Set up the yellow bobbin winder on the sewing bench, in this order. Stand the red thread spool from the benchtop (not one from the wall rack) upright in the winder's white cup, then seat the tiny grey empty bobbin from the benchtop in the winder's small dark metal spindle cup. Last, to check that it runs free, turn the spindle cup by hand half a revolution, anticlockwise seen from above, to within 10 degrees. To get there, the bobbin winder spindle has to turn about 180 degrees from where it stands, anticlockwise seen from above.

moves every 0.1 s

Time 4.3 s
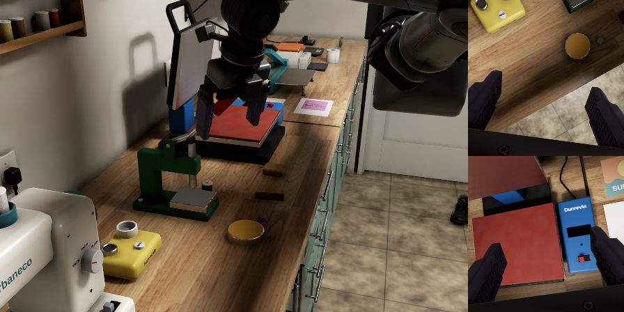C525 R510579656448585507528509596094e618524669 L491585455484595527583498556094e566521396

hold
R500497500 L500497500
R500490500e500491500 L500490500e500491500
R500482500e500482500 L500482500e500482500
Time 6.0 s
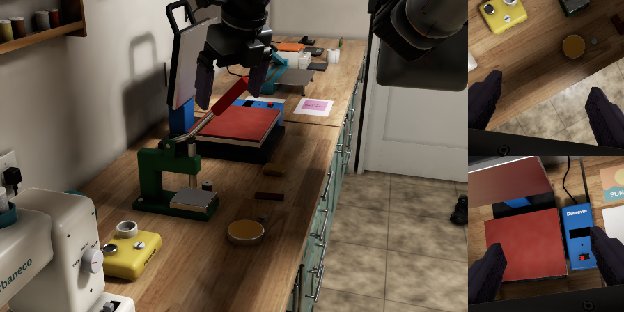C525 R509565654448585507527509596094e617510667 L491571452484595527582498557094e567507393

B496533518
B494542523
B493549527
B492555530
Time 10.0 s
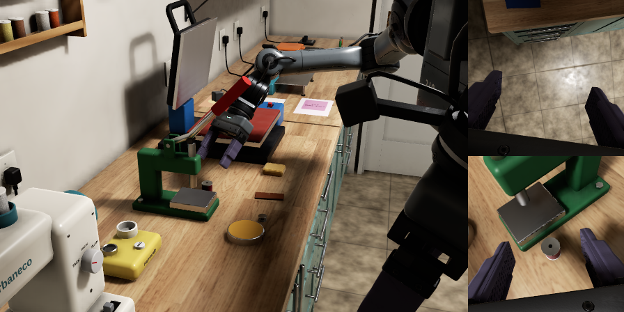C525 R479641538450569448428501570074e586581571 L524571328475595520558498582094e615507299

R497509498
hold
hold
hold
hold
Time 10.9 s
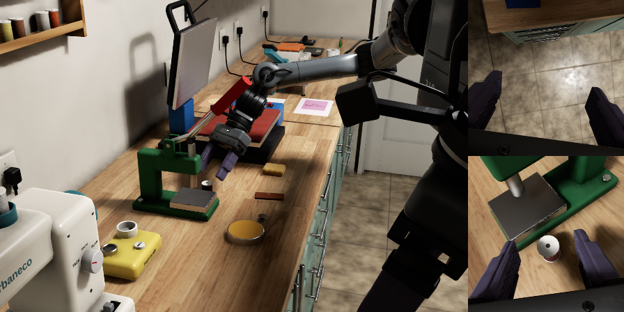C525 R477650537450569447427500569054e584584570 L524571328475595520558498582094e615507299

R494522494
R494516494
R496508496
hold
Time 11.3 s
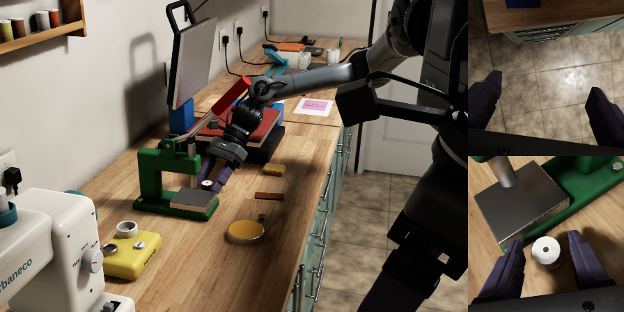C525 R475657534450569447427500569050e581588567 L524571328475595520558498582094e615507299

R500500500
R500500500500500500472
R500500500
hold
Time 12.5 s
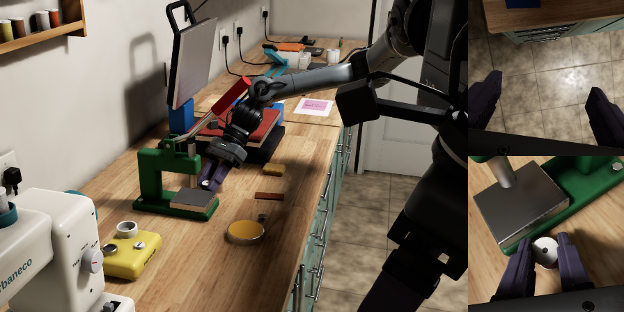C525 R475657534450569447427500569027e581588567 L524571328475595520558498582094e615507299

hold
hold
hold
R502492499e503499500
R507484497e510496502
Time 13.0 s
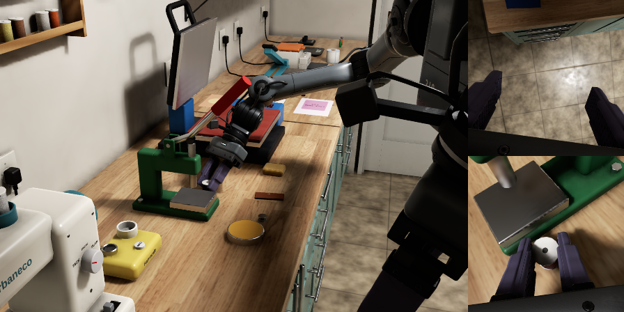C525 R475656534450569447427500569027e582588567 L524571328475595520558498582094e615507299

R518483490500505500500e528497501
R528486481500511500500e544503496
R531492472500515500500e549511487
R526496468499517500500
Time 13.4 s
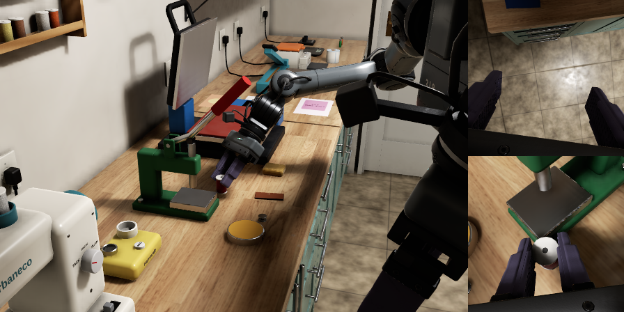C525 R486650527443569455438500578027e598589565 L524571328475595520558498582094e615507299

R515496464499518500500
R504496461500518500500
R492495458500517500500
R483493458500516501500e490535469
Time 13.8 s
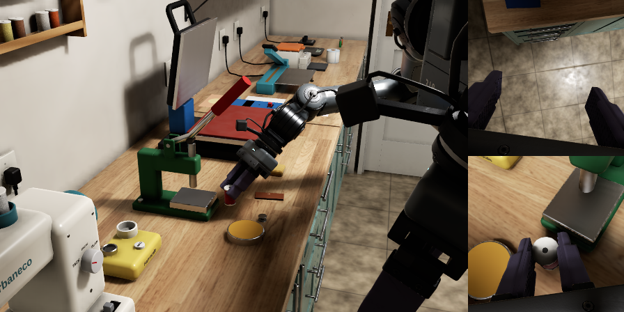C525 R488648510433569472461500592027e606599555 L524571328475595520558498582094e615507299

R475490460500516501500e479538465
R470489463500515500500e470535465
R465487467500513500500e463530466
R463487470500511500500e458524469
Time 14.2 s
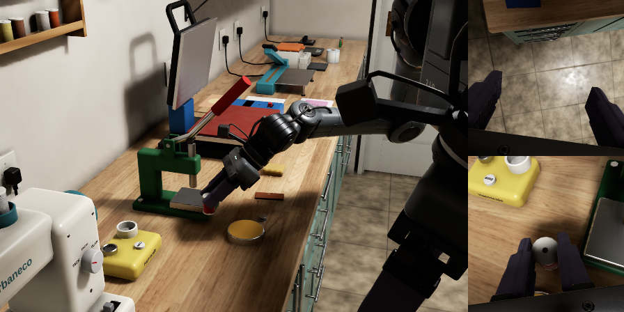C525 R475643493428568487483500599027e594614540 L524571328475595520558498582094e615507299

R462487472501511500500e452516477
R460487474501511500500e446506486
R460488478500510500500e444498491
R462489483500509500500
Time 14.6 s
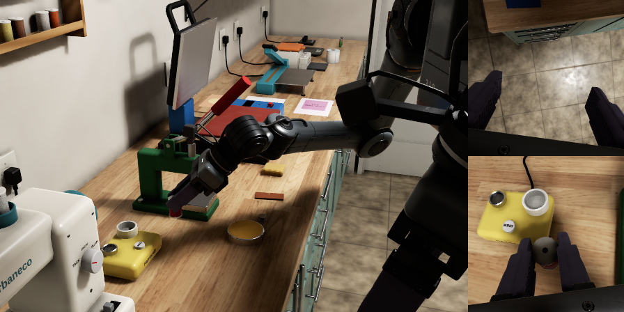C525 R458637481427569500499500600027e571618532 L524571328475595520558498582094e615507299

R470493489500506500500
R479496494500503500500
R490499497
hold
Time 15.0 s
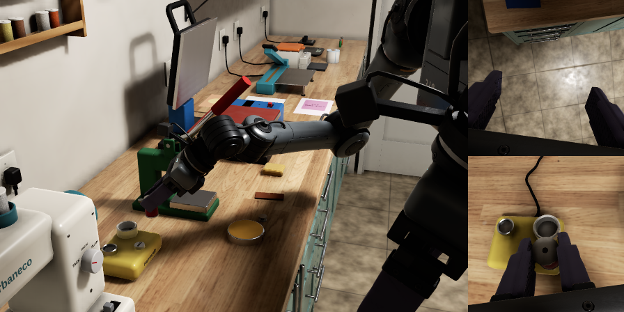C525 R448635478428569504506500600027e559616528 L524571328475595520558498582094e615507299

hold
hold
hold
R493501501
R485502502
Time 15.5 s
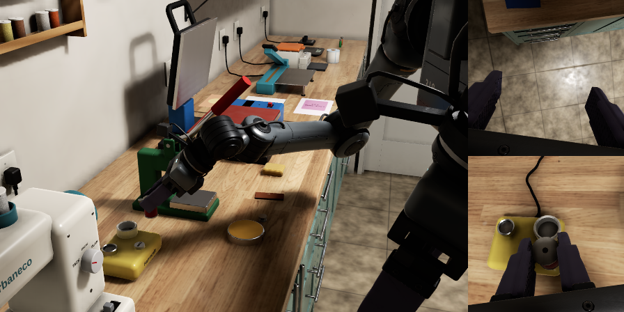C525 R447636478428569504505500600027e558617528 L524571328475595520558498582094e615507299

R477503502
R474505501
R477509501e488500489
R482512501e492500492
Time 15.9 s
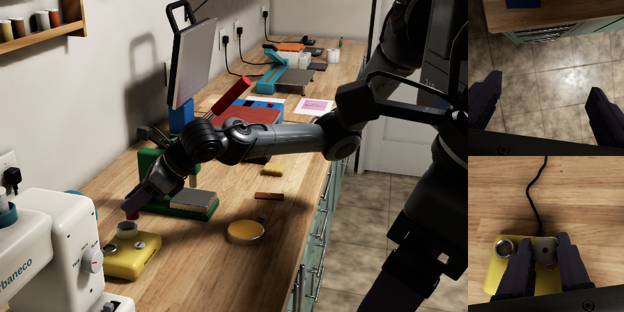C525 R436638479428569504505500600027e553617523 L524571328475595520558498582094e615507299

R491515501e497499497
R497514501e500499501
R500514500e502500502
R501512500500500500525e502501502
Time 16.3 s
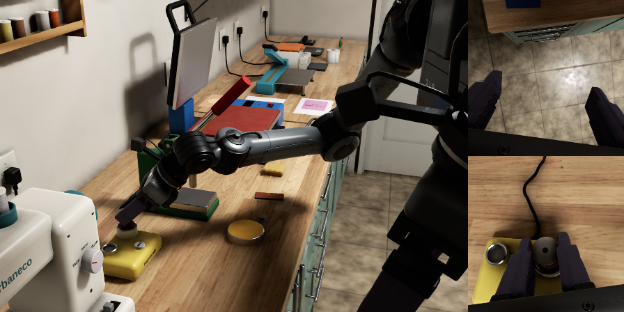C525 R434645479428569504505500600027e552616522 L524571328475595520558498582094e615507299

R500506500e502501501
hold
hold
hold
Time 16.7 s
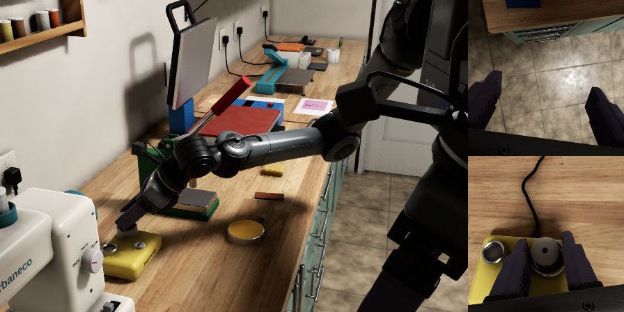C525 R434646479428569504505500600043e552617522 L524571328475595520558498582094e615507299

R500500500
hold
hold
R507494500
R516489501
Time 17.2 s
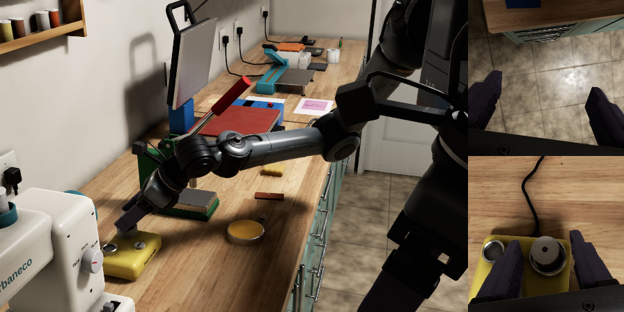C525 R435645479428569504505500600052e553617523 L524571328475595520558498582094e615507299

R529488506500499500500
R539490511500497500503
R545495516500494500500e547506516
R547501519500492499504e556507510
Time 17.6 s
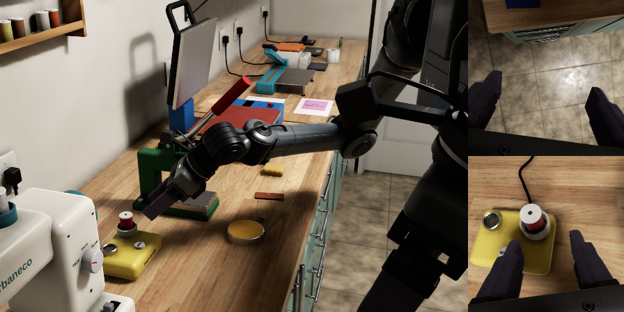C525 R451641484427569500500500600055e567618530 L524571328475595520558498582094e615507299

R548505521500492499500e557503509
R547507523500492499500e555498511
R546507525500491499500e552491515
R545507525500491499500e549484520
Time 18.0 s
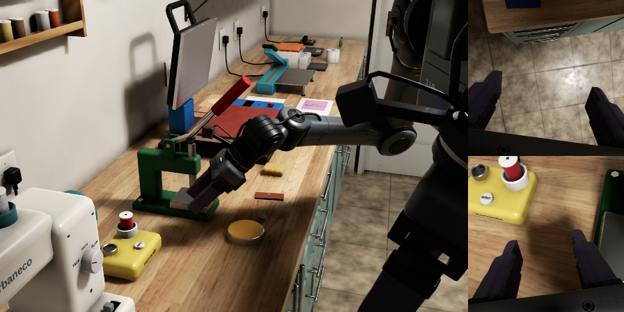C525 R472643494429570491487500599056e592617535 L524571328475595520558498582094e615507299

R545506524500491499500e547477524
R546506524500491499503e546472525
R546506525500492499500
R545506525500492499504
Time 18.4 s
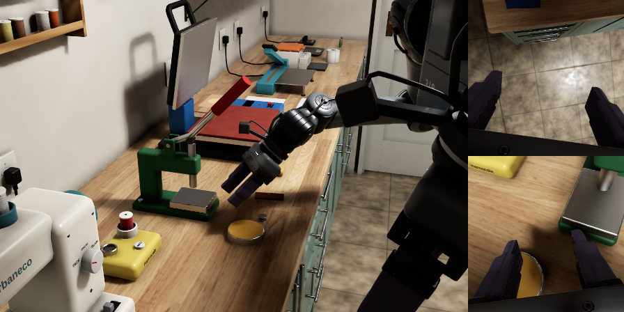C525 R493646505432571482474500597059e613605546 L524571328475595520558498582094e615507299

R543505523500491500500
R540506521500491500500
R529509516500493499500
R516510510500495499500e512491499
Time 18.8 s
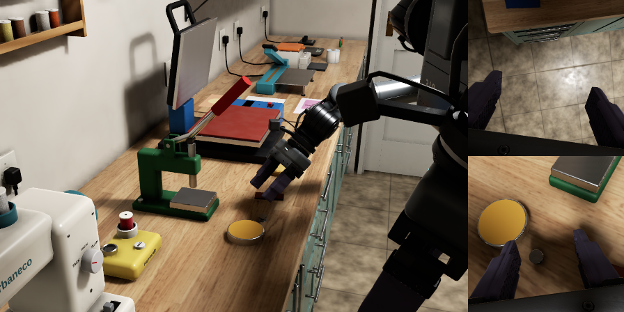C525 R510649514435571473462500593060e628591550 L524571328475595520558498582094e615507299

R505507504e505499497
hold
R500500500
R500500500
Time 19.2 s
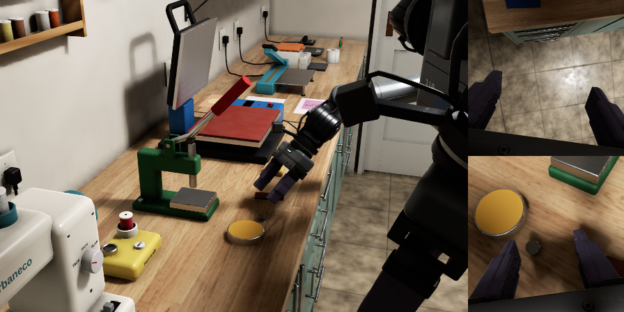C525 R511650515436571472460500592060e629590549 L524571328475595520558498582094e615507299

R500501499500500500482
R498502492
R496505485
R495512483
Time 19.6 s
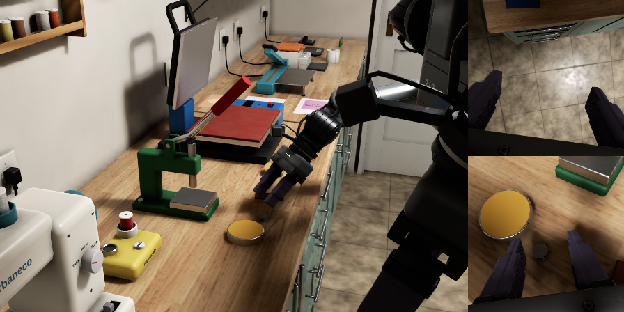C525 R510652510436571472460500592042e628592548 L524571328475595520558498582094e615507299

R494519486
R495520491
R497516496
R499509499
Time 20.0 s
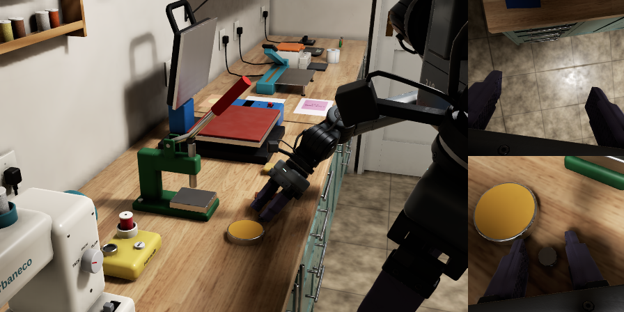C525 R508660507436571472460500592042e626598545 L524571328475595520558498582094e615507299

hold
hold
R501500500500500500473
hold
R500500500
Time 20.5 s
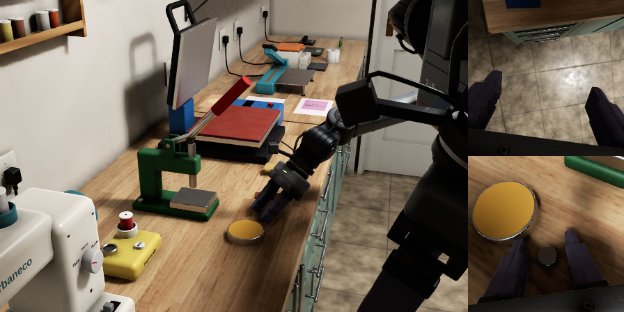C525 R508660507436571472460500592042e626598544 L524571328475595520558498582094e615507299

hold
hold
hold
hold
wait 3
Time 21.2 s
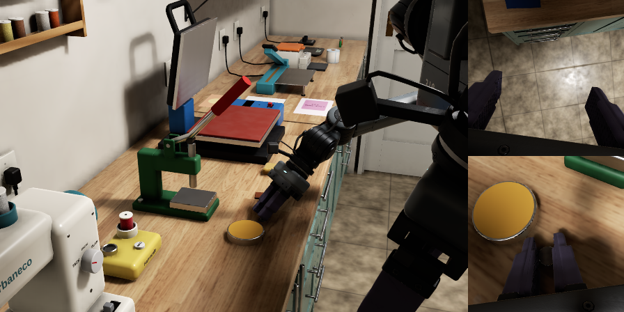C525 R508660507436571472460500592019e626598544 L524571328475595520558498582094e615507299

R498491499
R494482498500501500500
R482476494500504500500
R470474488500507500500
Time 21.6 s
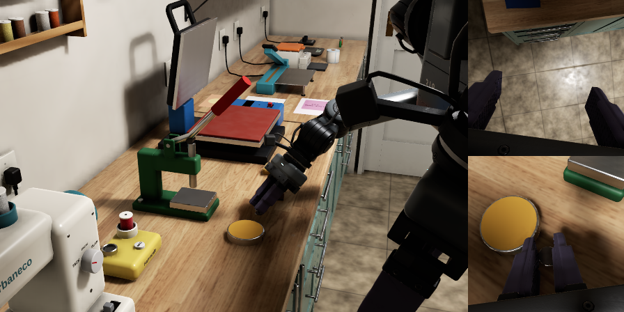C525 R505654506435571474463500593019e623599546 L524571328475595520558498582094e615507299

R460477483500509500500e462527494
R455483480500510500500e455533486
R454489477500510500500e452533479
R454491475500510500500e453530474
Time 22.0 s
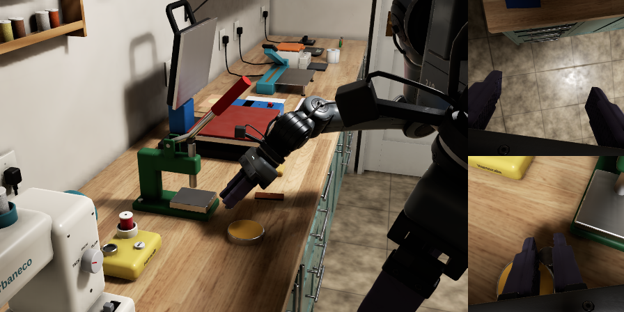C525 R486646497432571483477500597019e604612541 L524571328475595520558498582094e615507299

R455493474500510500500e454524473
R457495473500510500500e453517478
R457496473501511500500e449509487
R457496472501511500500e443501494
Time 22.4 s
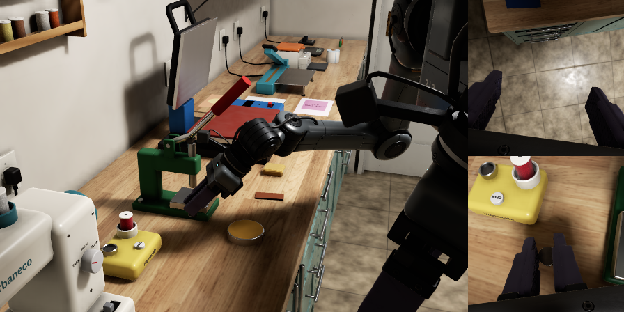C525 R466643485430572495492500600019e582620531 L524571328475595520558498582094e615507299

R458497472500510500500
R459498472500510501500
R459499470500511501500
R459500470500511500500
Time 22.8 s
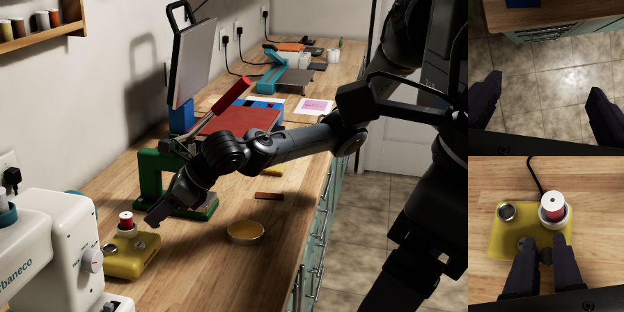C525 R447643473430571506509500600019e554615527 L524571328475595520558498582094e615507299

R459501471500510500500
R462503476500509500500
R470505486500505500500
R480506493e490498480
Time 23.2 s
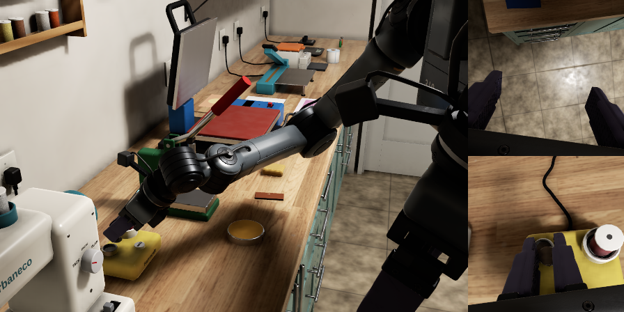C525 R431644462432571515522500598019e536610513 L524571328475595520558498582094e615507299

R491505499500500500500
R498502499
hold
hold
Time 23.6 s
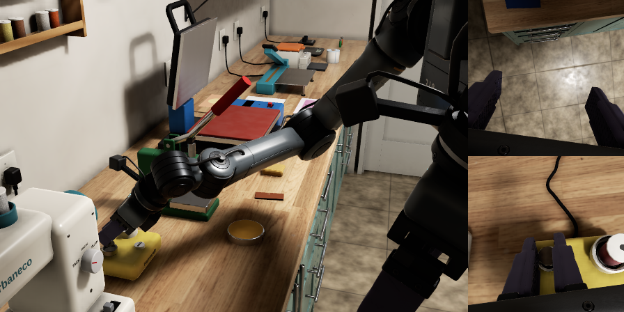C525 R428645462432571516522500598019e535610511 L524571328475595520558498582094e615507299

R500504500
R500507500
R500508500
R500507500
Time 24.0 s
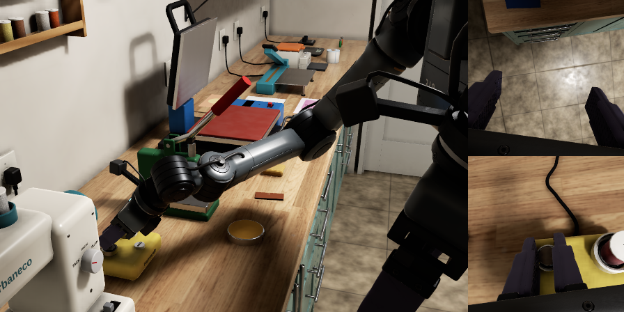C525 R428648462432571516522500598019e536610510 L524571328475595520558498582094e615507299

R500505500
hold
hold
R500500500500500500528
hold
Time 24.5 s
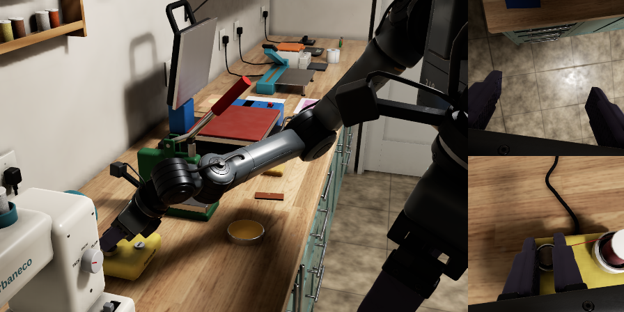C525 R428649462432571515522500598019e536610510 L524571328475595520558498582094e615507299

hold
hold
hold
hold
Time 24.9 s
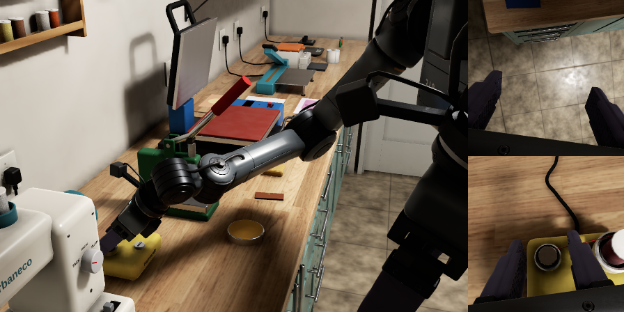C525 R428649462432571516522500598047e536610510 L524571328475595520558498582094e615507299

hold
R500498500499500496500
R500496500497501492500
R500495500493506488500
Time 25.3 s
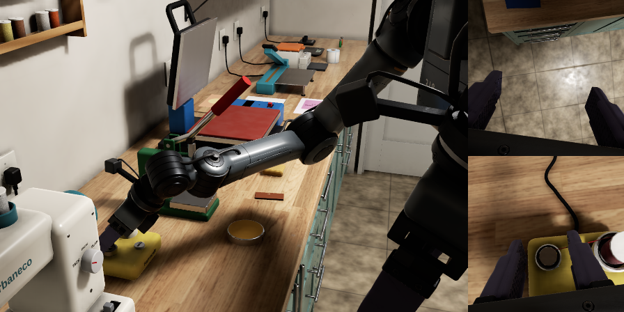C525 R428648462438577514524501597047e536611507 L524571328475595520558498582094e615507299

R501495500487513485500
R501496499482523486500
R502497499479533487500
R502497499479537488500
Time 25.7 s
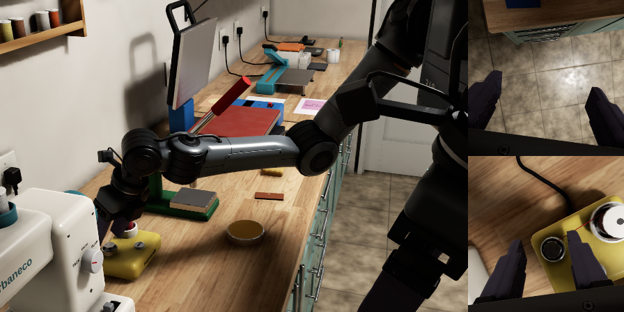C525 R429646462461592509561519577047e534610492 L524571328475595520558498582094e615507299

R501498500482538489500
R501499500485538489500
R501499500487538490500
R501499500490538491500
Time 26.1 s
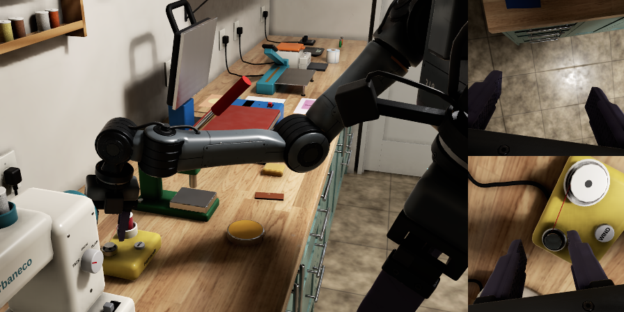C525 R429646462480598504595518525047e527604483 L524571328475595520558498582094e615507299

R502499500492537491500
R501499500493536492500e482477487
R501500500495536492500
R501501499496536492500
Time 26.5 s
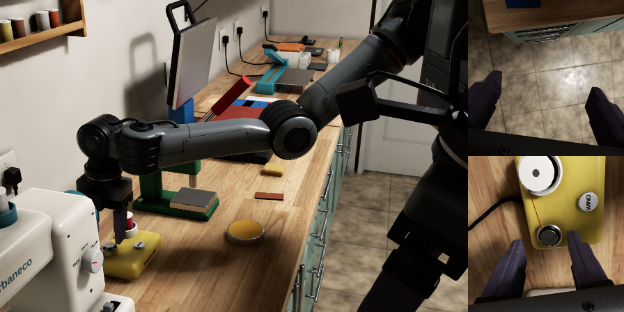C525 R430646461495600501595505468047e519594477 L524571328475595520558498582094e615507299

R501501500497535494500
R500501500499534496500
R500502500500534498500
R501502500500533500500
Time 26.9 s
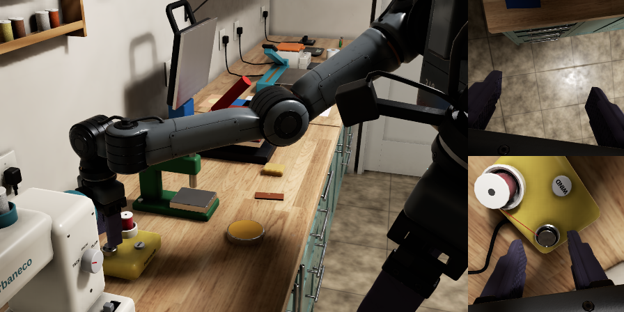C525 R430646461500600500565500424047e514585474 L524571328475595520558498582094e615507299

R501504500500532500500
R501505500500531500500
R500507500500528500500
R500512500500516500500
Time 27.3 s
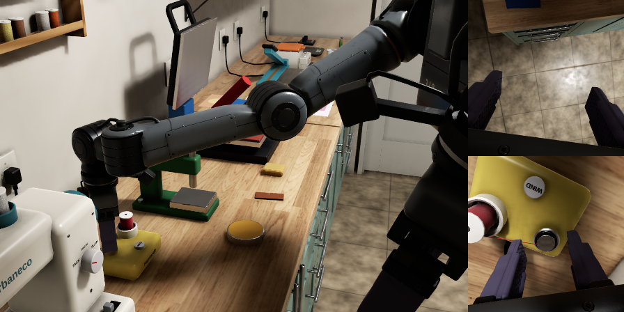C525 R430649461500600500527500404047e513582471 L524571328475595520558498582094e615507299

R500516500500505500460
R501512500500501500460
R500504500500500500460
hold
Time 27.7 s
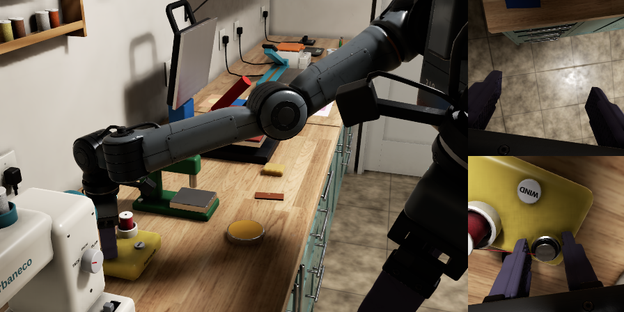C525 R431653461500600500525500403031e513582471 L524571328475595520558498582094e615507299

R500500500500499500464
hold
hold
hold
R500500501500492500500
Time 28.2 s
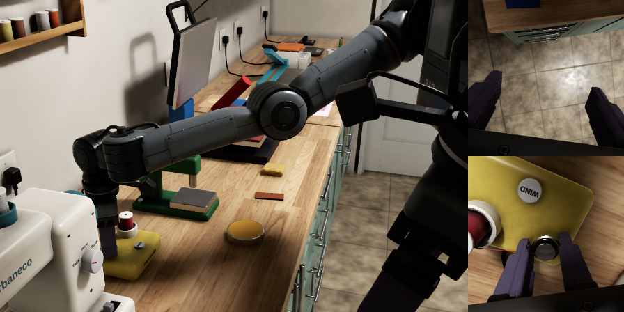C525 R431653461500600500526500403030e513582471 L524571328475595520558498582094e615507299

R500500501500483500500
R500500501500472500500
R500500501500462500500
R500500500500456500500
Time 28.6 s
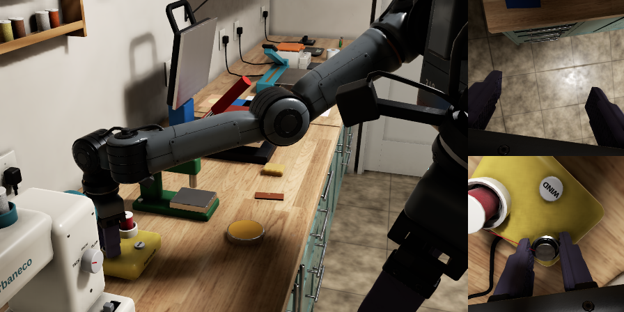C525 R431653461500600500562500422030e515586473 L524571328475595520558498582094e615507299

R500500500500453500500e506513507
R500500500500452500500
R500500500500452500500
R500500501500452500500
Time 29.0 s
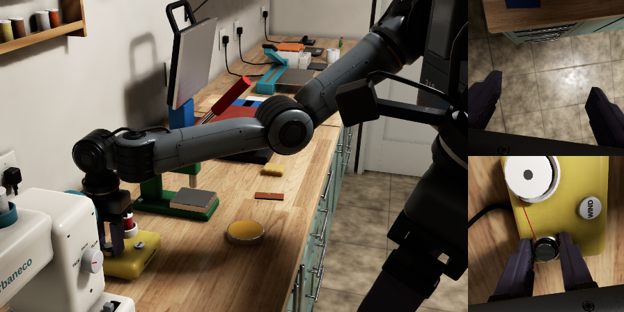C525 R431653461500600500599500483030e518592476 L524571328475595520558498582094e615507299

R500500501500452500500
R500500501499452500500
R499500501499452500500
R499500500500452500500
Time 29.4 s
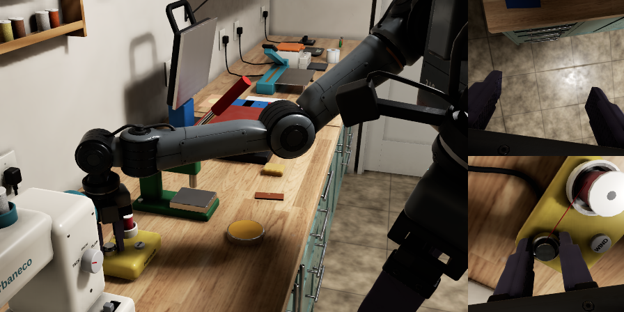C525 R431653461500600500584500554030e519595480 L524571328475595520558498582094e615507299

R500500500500452500500
R500500500500453500500
R500500500500453500500
R500500501500455500500
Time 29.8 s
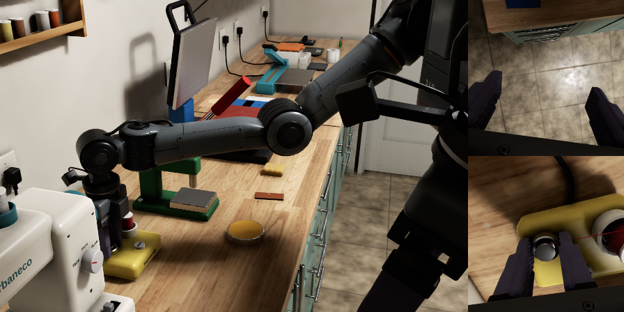C525 R431653461500600500526500596030e518594483 L524571328475595520558498582094e615507299

R499500501500459500500
R499500500500468500500
R500500500500478500500e493490505
R500500500500489500500
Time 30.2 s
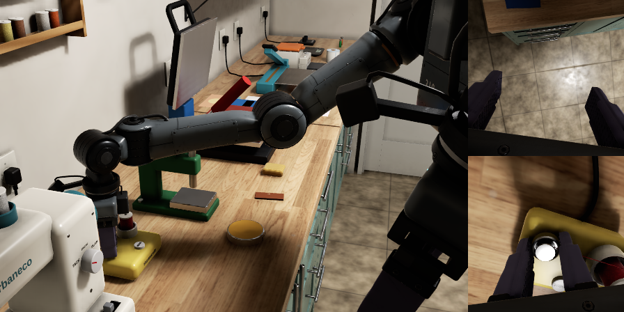C525 R431653461500600500477500597030e515591485 L524571328475595520558498582094e615507299

hold
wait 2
R500500500500500500520
hold
hold
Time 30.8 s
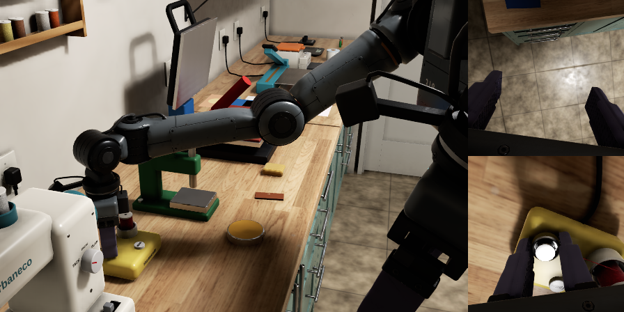C525 R431653461500600500474500597030e515590485 L524571328475595520558498582094e615507299

hold
hold
hold
R500496500
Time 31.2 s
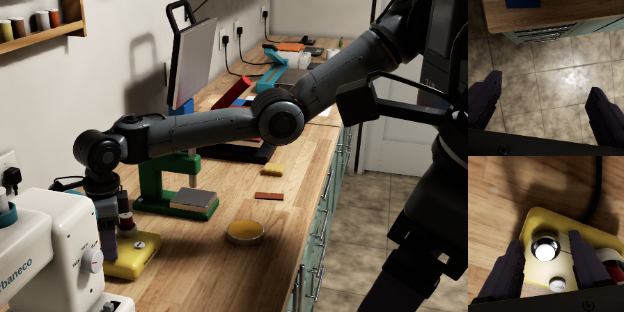C525 R431653461500600500474500597050e515590485 L524571328475595520558498582094e615507299

R501488500
R503477498500500501500
R508466497501500504500
R512464496503500508500
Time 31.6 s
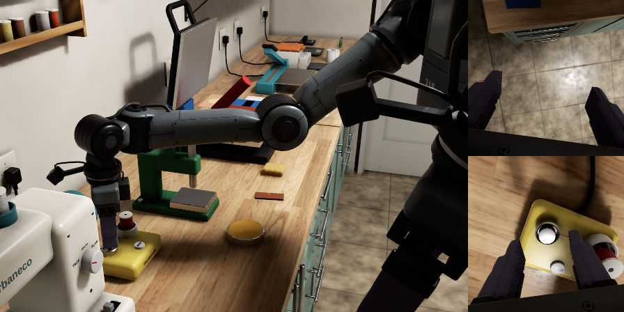C525 R432643461497600501474499597050e518594483 L524571328475595520558498582094e615507299

R516469495504500513500
R519473495505500515500
R522476493505500515500
R521481492504500513500
